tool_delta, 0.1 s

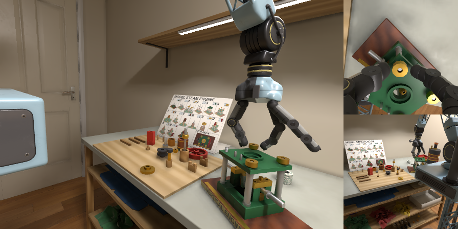R 240 131 457, 4 100 -3, 85 -5 -52, 31, tips 0 -29 176, 30 125 157, 0 25 178, -30 124 157. Camera 1096, 1 15 99, 100 -5 0

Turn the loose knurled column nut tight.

R499500500500502451501t500500500i500501500m500501500r500501500
